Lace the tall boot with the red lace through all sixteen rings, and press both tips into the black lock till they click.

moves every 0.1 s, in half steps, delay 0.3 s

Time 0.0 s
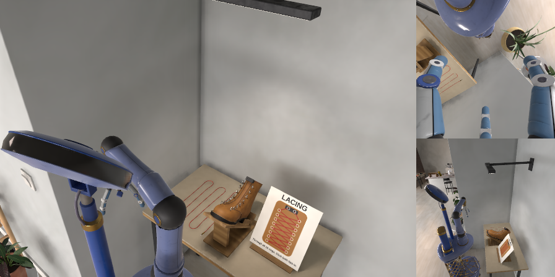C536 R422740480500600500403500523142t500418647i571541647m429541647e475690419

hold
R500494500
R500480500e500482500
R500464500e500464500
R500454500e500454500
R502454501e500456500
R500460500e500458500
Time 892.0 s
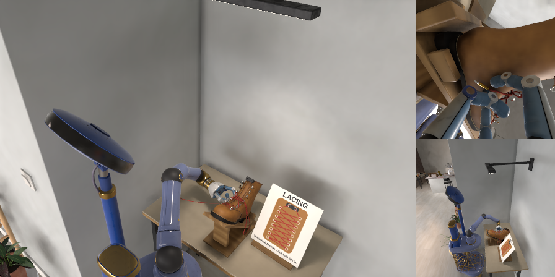C536 R536814550569512428509401492025t500527598i515509633m485509632e465761534

Rt500500501
Rt500501502
Rt500501502i497498501m503498501
hold
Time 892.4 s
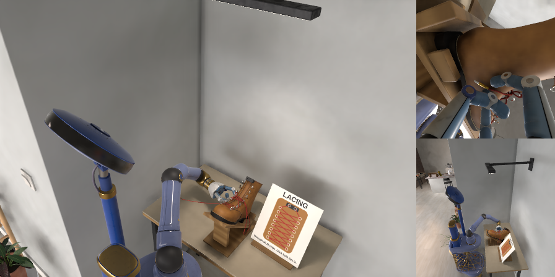C536 R536814550569512428509401492025t500527597i515509633m485509632e465761534

Rt500499499i497498501m503498501
Rt500499499i496498500m503498501
Rm503497501
Rt500500499i496498501m503497501
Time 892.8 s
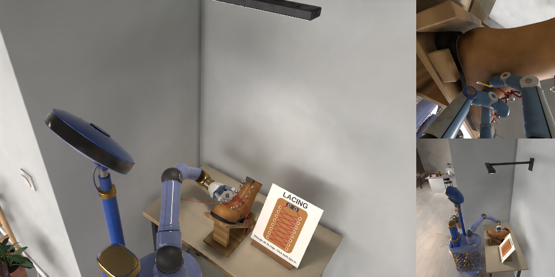C536 R536814550569512428509401492022t500528600i513508633m487508633e465761534

Ri495497499m503497501
Ri495497498m504497500
Rt500500501i494496496
Rt500500502i494497495m503499499
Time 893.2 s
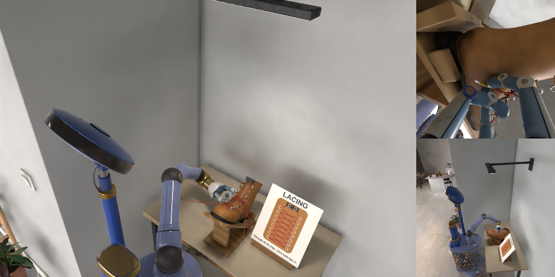C536 R536814550569512428509401492016t500527598i510506634m491505633e465761534

hold
hold
R499498502t500500498
R497496503
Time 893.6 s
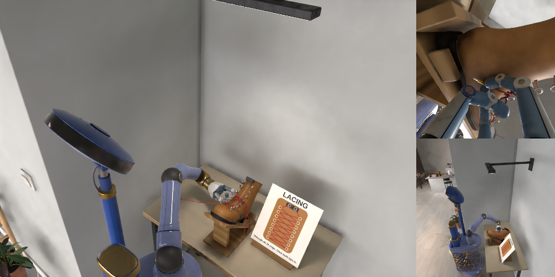C536 R536814550569512428509401492013t500527599i508503633m492502633e465761534

R496496505m502501500
R493496506
R492494507
R492492507
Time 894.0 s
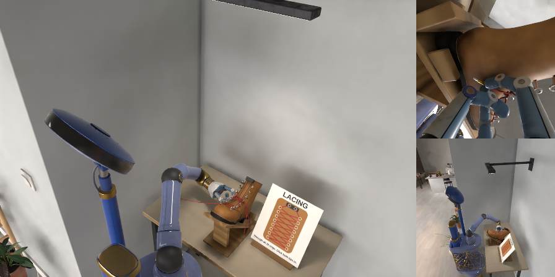C536 R535813550569512428509401492013t500527598i508503633m492502633e464761534

R496494505
R499498502
hold
hold
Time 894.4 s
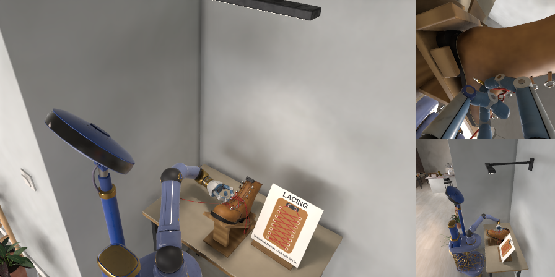C536 R534812552569512429509401492013t500527597i508503633m492502633e464761534

R491488505508498510500
R482474511519494522500
R474460515528490530500
R474454515535486535500
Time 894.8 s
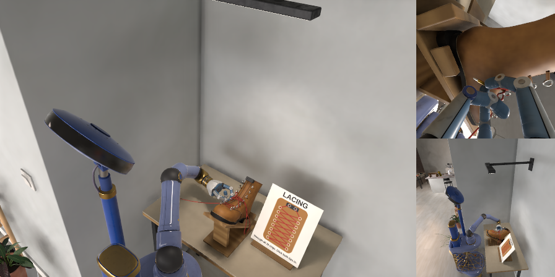C536 R533811553569515429512401490013t500527597i508503633m492502633e464759533

R483450508538486537500
R493448501541488536500
R500448496541488536500
R503448493541486536500
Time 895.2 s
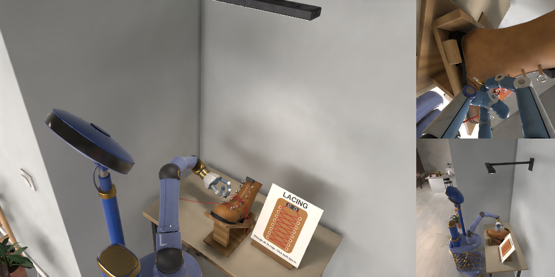C536 R528804555568543441533410473013t500527597i508503633m492502633e464741520

R507454490539482535500
R509458489535478535500
R511464485528472535500
R514470484524466535500
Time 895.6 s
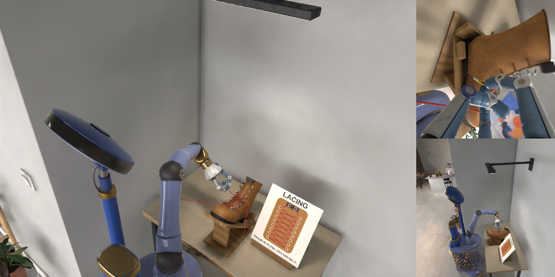C536 R528794555556576469561436453013t500527597i508503633m492502633e469726500

R517476481520462533500
R518478480520460533500
R518478480522460534500
R520480480521460531500
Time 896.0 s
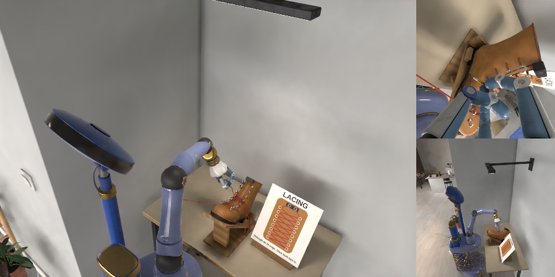C536 R530788553542590493581459459013t500527597i508503633m492502633e473718482

R521482483513458521500
R519486482503452508500
R516490483496448498500
R516494483493448492500
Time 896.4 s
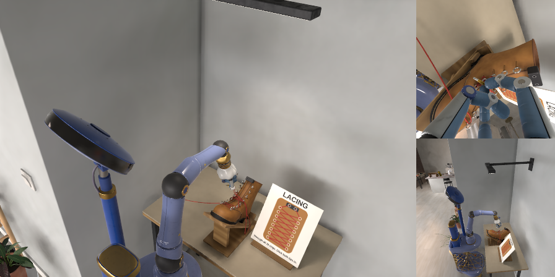C536 R533784549520597516597483482013t500527597i508503633m492502634e475716473

R516496483491446491500
R517496481492446490500
R519496482492448490500
R519498482490446489500
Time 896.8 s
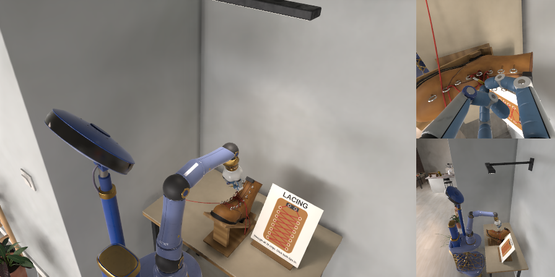C536 R537782546515597519596481520013t500527597i508503633m492502634e475716472

R518500484490446489500
R515500485492448490500
R515500487492448490500
R517500486492446490500
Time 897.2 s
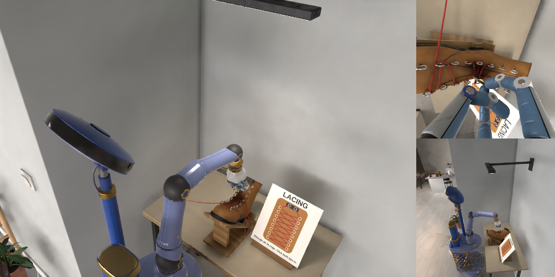C536 R541781542515597519579477557013t500527597i508503633m492502634e476716471

R518502489492446490500
R518502489492448490500
R516502490492448490500
R517502488492446490500
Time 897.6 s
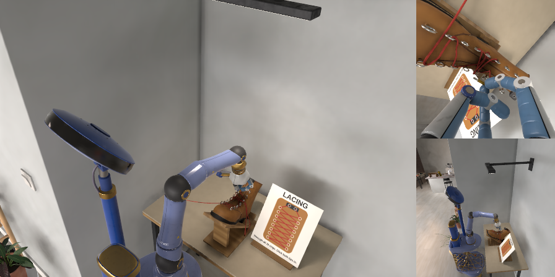C536 R544781539515597519549476584013t500527597i508503633m492502634e477716471

R518504489492448490500
R518506490492448490500
R517506492492448488500
R515508491493448486500
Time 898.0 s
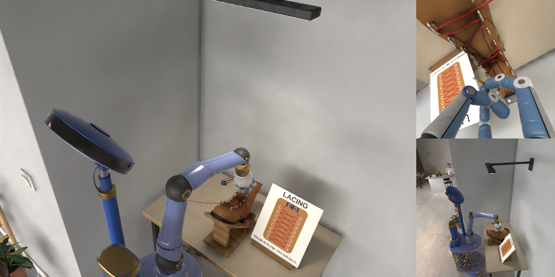C536 R548782537515597519511479597013t500527597i508503633m492502634e478717472

R515512491494448484500
R516514494497448481500
R515514496498448479500
R513514495498450479500
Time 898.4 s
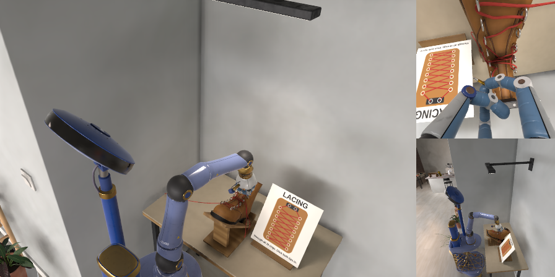C536 R551784535517597520471486595013t500527597i508503633m492502634e478717471

R511516496497450481500
R505514502497452481500
R486514516499466487500
R468516527501484494500
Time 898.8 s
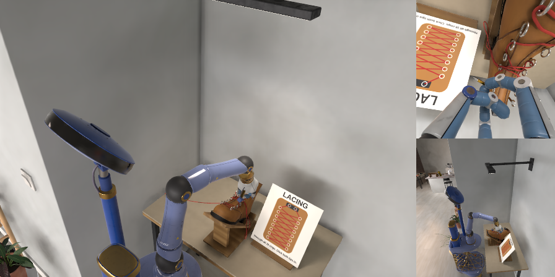C536 R555787534522594526437494577013t500527597i508503633m492502634e477716469

R456512535
R454506539
R467498540506500496500
R482494540513500491500
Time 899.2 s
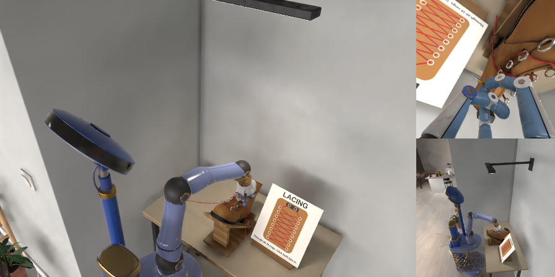C536 R551790538524592530422500562013t500527597i508503633m492502634e476716468

R499490537517500486500
R512488532519500482500
R519498522515502485500
R517508510509502491500
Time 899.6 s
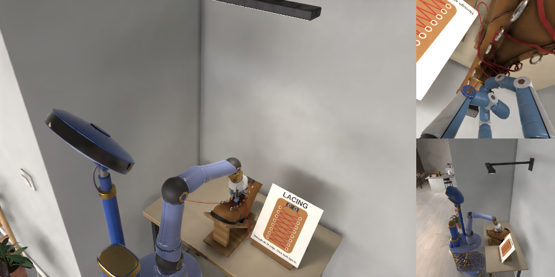C536 R545790547528589535422500563013t500527597i508503633m492502634e474716467

R512508503
hold
hold
hold
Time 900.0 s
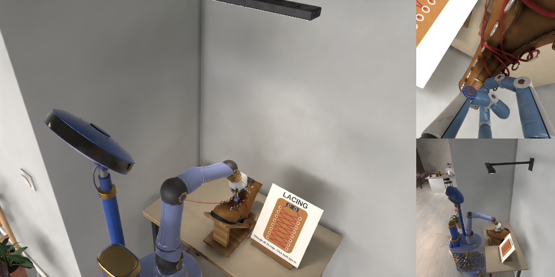C536 R549790551536583542423502563013t500527597i508503633m492502634e474716467

R501500498
R502500495
R505500494
R507500494
R508500497
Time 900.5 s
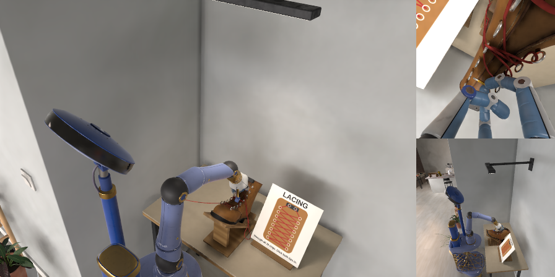C536 R549790551536583542423502563013t500527597i508503633m492502634e474715467

R506500496
R504500495
R502498495
R503498497
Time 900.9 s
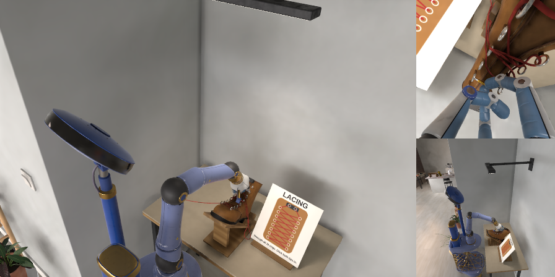C536 R551790550536583542423502563013t500527597i508503633m492502634e474716467

R503500497
R506502496501500498500
R509500495499502497500
R510500493
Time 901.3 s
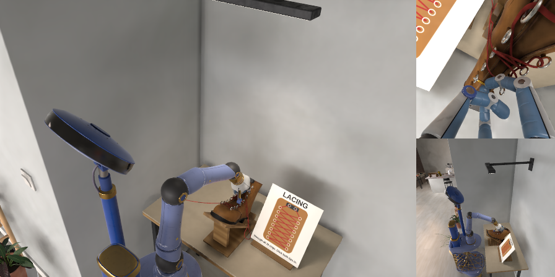C536 R551790549536583542423502563013t500527597i508503633m492502634e474716467

R510500493499502497500
R508500493499502497500
R507500494
R504500495
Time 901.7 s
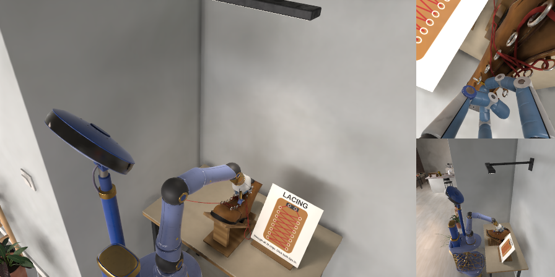C536 R553790548538583541423503564013t500527597i508503633m492502634e474716467

hold
hold
hold
hold
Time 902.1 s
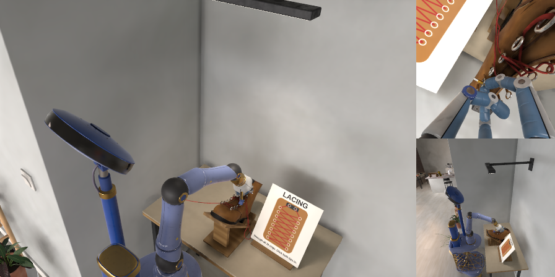C536 R554790547539583541424504564014t500527597i507503633m491503634e474716467

Rt500477528i500501500m501501498
Rt500462534i506504500m496505498
Rt500460529i510507500m493507498
Ri510506499m492506498
R500498500t500484507i504503499m496503500
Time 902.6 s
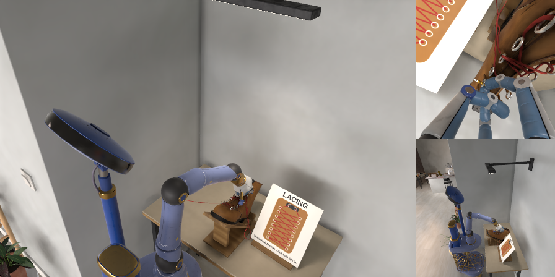C536 R554790547539583541424504564008t500518612i508504633m491504634e474716467

R500498500t500488506i501500500m499500501
R496494498t500491505i499499500
R494488495t500498501
R493484492
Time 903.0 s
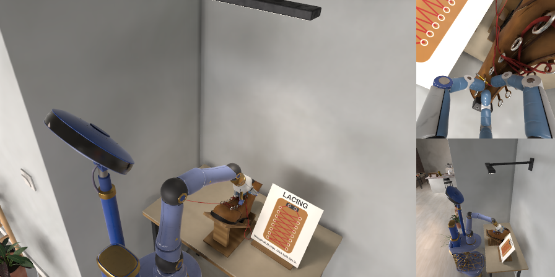C536 R554790546539583541424504565020t500483632i517510632m484510632e474715466

R493482490t500503499i499500500
R493482492
R494486493
R495492496
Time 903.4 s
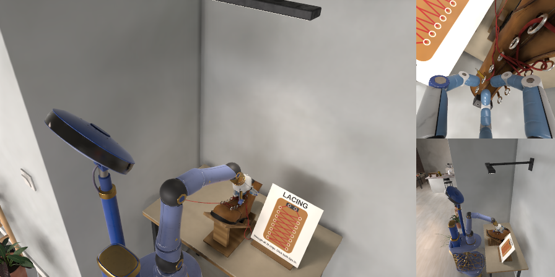C536 R553786545539583541424504564020t500481633i516509632m485509633e472715464

hold
hold
hold
hold
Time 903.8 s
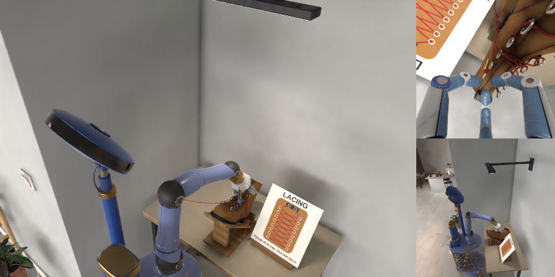C536 R552785544539583541424504564019t500483633i515509632m485509633e471715463

hold
hold
hold
hold
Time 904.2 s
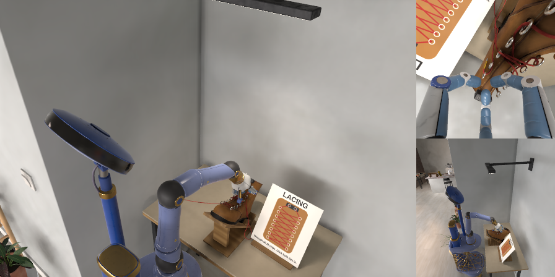C536 R552785544539583541424504564019t500483633i515509632m485509633e471715463

hold
hold
hold
hold
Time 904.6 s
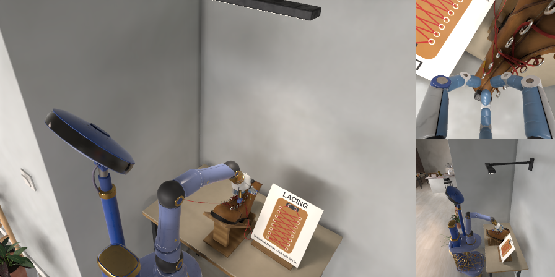C536 R552785544539583541424504564019t500483633i515509632m485509633e471715463

hold
hold
hold
hold
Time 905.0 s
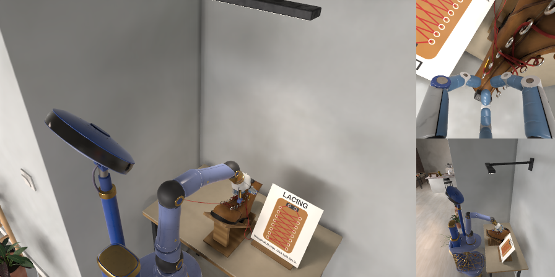C536 R552785544539583541424504564019t500483633i515509632m485509633e471715463

hold
hold
hold
hold
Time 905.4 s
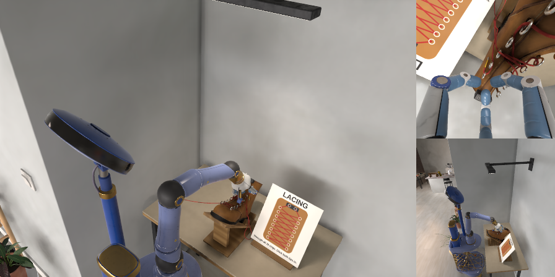C536 R552785544539583541424504564019t500483633i515509632m485509633e471715463

hold
hold
hold
hold
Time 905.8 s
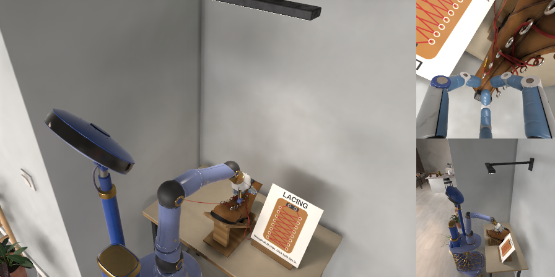C536 R552785544539583541424504564019t500483633i515509632m485509633e471715463

hold
hold
hold
hold
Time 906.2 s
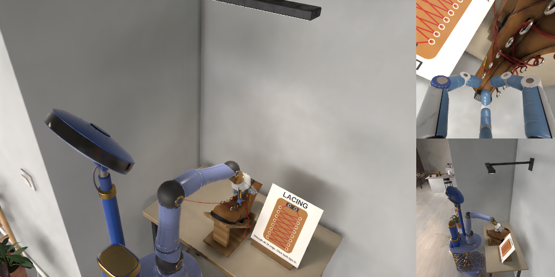C536 R552785544539583541424504564019t500483633i515509632m485509633e471715463

hold
hold
hold
hold
